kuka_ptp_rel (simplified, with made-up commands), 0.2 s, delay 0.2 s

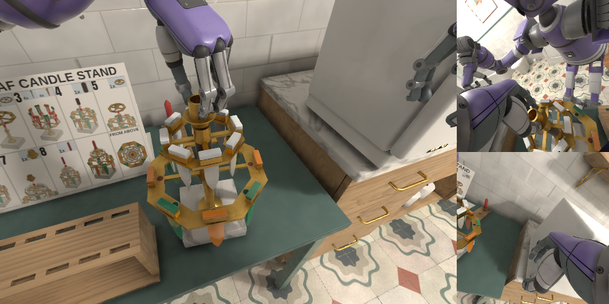R joints 101 52 -23 124 76 -112 38, 460 -221 1074, 0 0 -100, 97 25 0, 41, tips 15 19 124, 23 75 125, 7 75 126, -10 40 66. L joints 129 40 -70 94 131 -96 -58, 437 91 1061, -1 -1 -100, 55 84 -1, 22, tips 15 -28 124, 24 -65 125, 5 -65 125, -10 -44 55. Torso joints 335. Base. Camera 193 12 1217, 70 10 -71, 14 -99 0

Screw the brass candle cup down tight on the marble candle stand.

R: PTP_REL {A1 -0.07, A2 0.02, A3 0.00, A4 -0.11, A5 -0.05, A6 0.08, A7 -0.13}
L: PTP_REL {A1 -0.04, A2 -0.40, A3 -0.01, A4 -0.50, A5 0.06, A6 -0.51, A7 -0.55}
L: GRIP(25.3)
L: SET_thumb({thumb_x 0.0, thumb_y 4.2, thumb_z 0.0})
L: SET_index({index_x 0.0, index_y -3.2, index_z 0.2})
L: SET_middle({middle_x 0.4, middle_y -3.1, middle_z 0.1})
